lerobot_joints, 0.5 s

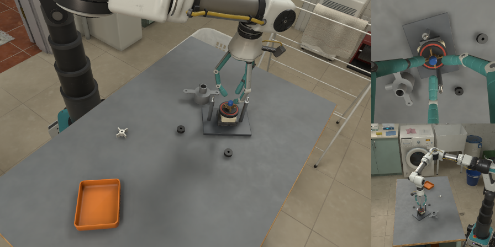R joints -36 99 22 87 -82 76 -25, 436 -552 127, 0 0 -100, -90 -43 0, 31, tips 0 -21 199, 19 11 200, -19 11 200. Torso joints 427. Base. Camera 64 -1062 706, 27 59 -76, 94 -34 7
{"j1.pos": -35.6, "j2.pos": 98.9, "j3.pos": 21.7, "j4.pos": 87.0, "j5.pos": -82.3, "j6.pos": 75.6, "j7.pos": -25.2, "grip.pos": 18, "thumb_x.pos": 0.0, "thumb_y.pos": -21.4, "thumb_z.pos": 199.4, "index_x.pos": 19.0, "index_y.pos": 11.2, "index_z.pos": 199.7, "middle_x.pos": -18.8, "middle_y.pos": 11.1, "middle_z.pos": 200.0, "t1.pos": 427.0, "forward.pos": 0.0, "left.pos": 0.0, "turn_left.pos": 0.0}

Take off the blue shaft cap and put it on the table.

{"j1.pos": -40.0, "j2.pos": 100.3, "j3.pos": 20.4, "j4.pos": 86.3, "j5.pos": -80.8, "j6.pos": 70.1, "j7.pos": -25.1, "grip.pos": 10, "thumb_x.pos": 0.0, "thumb_y.pos": -15.7, "thumb_z.pos": 198.0, "index_x.pos": 11.2, "index_y.pos": 6.9, "index_z.pos": 197.6, "middle_x.pos": -10.5, "middle_y.pos": 6.6, "middle_z.pos": 197.9, "t1.pos": 427.0, "forward.pos": 0.1, "left.pos": -0.1, "turn_left.pos": 0.0}
